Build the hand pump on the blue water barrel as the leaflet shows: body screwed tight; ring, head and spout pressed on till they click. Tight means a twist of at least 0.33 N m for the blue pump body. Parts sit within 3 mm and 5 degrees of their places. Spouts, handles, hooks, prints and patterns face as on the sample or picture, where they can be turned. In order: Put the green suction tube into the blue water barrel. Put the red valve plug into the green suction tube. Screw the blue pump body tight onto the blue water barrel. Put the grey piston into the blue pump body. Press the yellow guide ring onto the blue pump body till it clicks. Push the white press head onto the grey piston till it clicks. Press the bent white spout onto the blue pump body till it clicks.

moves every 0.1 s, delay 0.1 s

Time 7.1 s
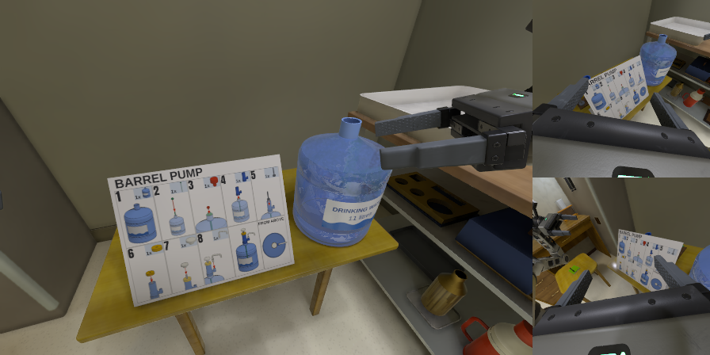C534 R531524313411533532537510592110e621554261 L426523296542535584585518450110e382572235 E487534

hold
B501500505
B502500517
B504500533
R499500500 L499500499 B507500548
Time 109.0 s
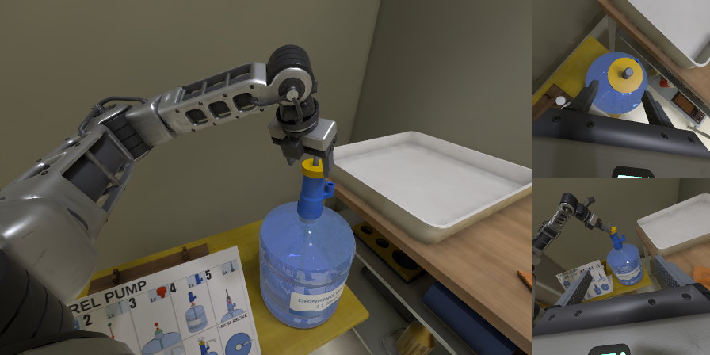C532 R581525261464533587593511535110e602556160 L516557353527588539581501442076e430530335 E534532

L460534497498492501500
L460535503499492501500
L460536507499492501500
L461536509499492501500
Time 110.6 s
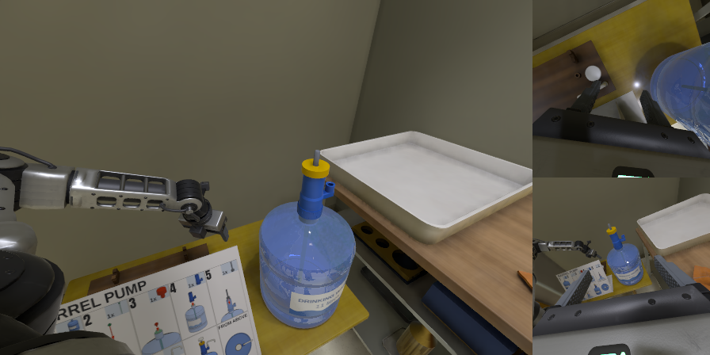C532 R581525261464533587593510534110e602556160 L454625367507595531598500478070e399539314 E534532

L474545510494498501500e512512510
L476544511494498501500e515516511
L476545509494499502500e517519511
L478542509494499502500e519520511
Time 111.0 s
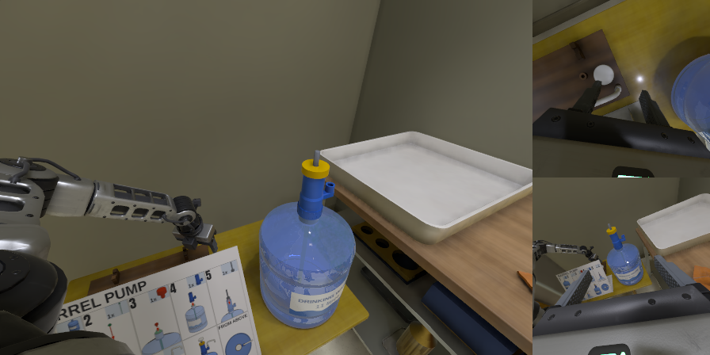C532 R581525261464533587593510534110e602556160 L443646372505597522598500481067e405546319 E534532

L481538508495499501500
L486529506496500501500
L490520504497500501500
L495510502
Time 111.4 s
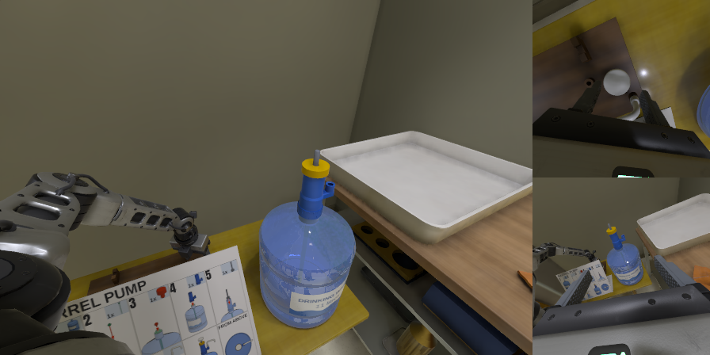C532 R581525261464533587593510534110e602555160 L436660375503599515598500482067e412554322 E534532

hold
hold
hold
L500506500
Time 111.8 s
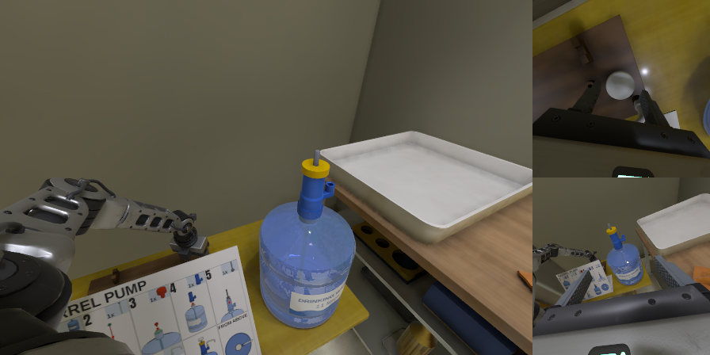C532 R581525261464533587593510534110e602556160 L435662375503599514598500482067e413555322 E534532

L500513500
L500517500
L500517500
L500516500
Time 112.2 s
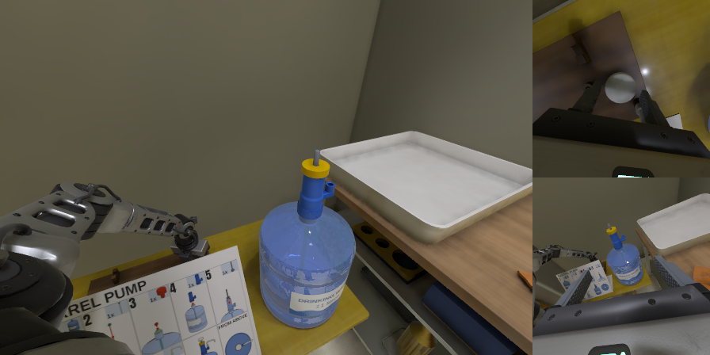C532 R581525261464533587593510534110e602556160 L435667375503599514598500482067e417560323 E534532

L500513500
L500507500
hold
hold
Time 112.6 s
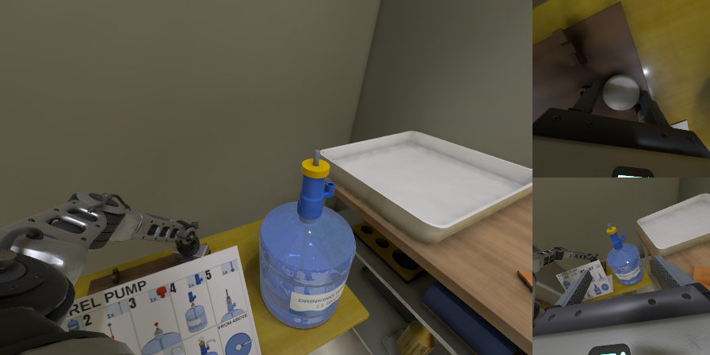C532 R581525261464533587593510534110e602556160 L435672375503599514598500482067e419563322 E534532

L500500500500500500486
hold
hold
hold
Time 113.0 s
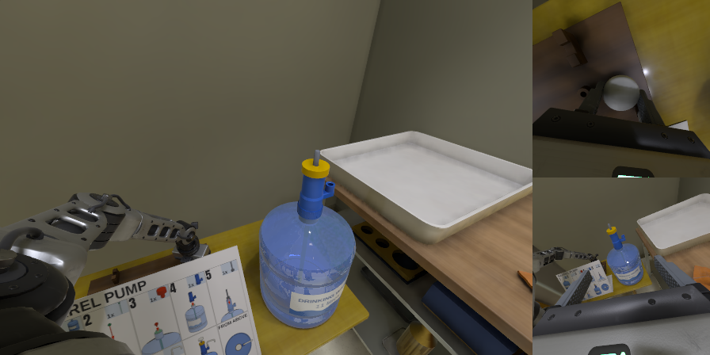C532 R581525261464533587593510534110e602556160 L435672375503599514598500482057e419563322 E534532

L500499499
L500493500
L500484501
L503470501
L507459501499501500500
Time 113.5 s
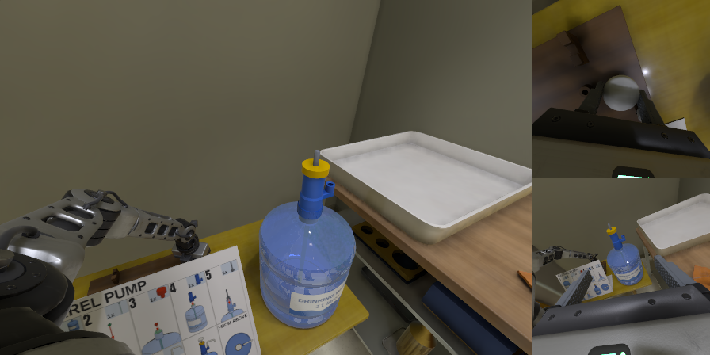C532 R581525261464533587593510534110e602556160 L435667375502599514598500482057e414557322 E534532

L513453501
L517451501500502500500
L520451501500503500500
L522452501499503500500
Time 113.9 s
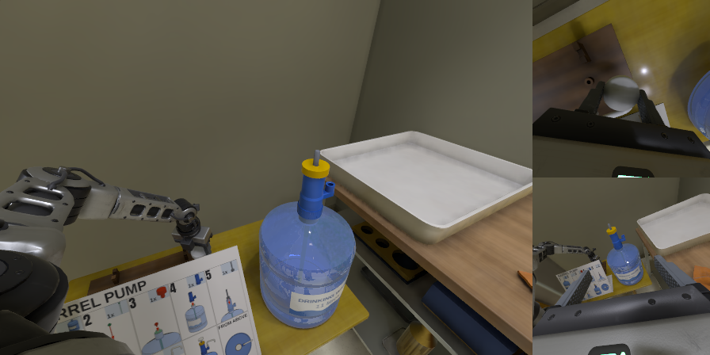C532 R581525261464533587593510534110e602556160 L441646375503599514598500479057e407545321 E534532

L524454500499503500500
L525454500500503500500
L526454499500504500500
L526455499500504500500
